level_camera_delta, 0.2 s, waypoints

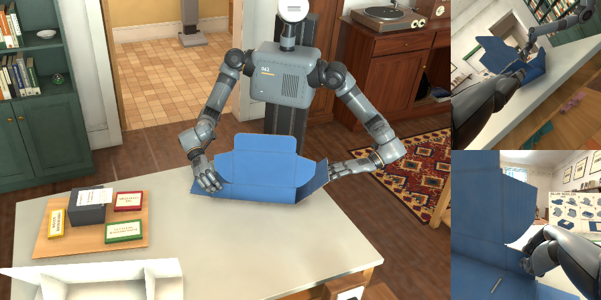R -16 975 1139, 59 73 -33, -14 -32 -94, 0, tips 17 38 123, 24 53 125, 6 50 122, -13 47 120. L 446 994 1187, -35 93 -8, 91 36 18, 28, tips 59 -103 74, 33 -143 97, 6 -152 102, -22 -144 97. Base. Camera 1829, 1 58 81, 100 -1 0

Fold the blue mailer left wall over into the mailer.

R500505500500500500500t503529486i498472484m500492496r500498499 L471479497500502501501t500500500i500500500m500500499r500500500
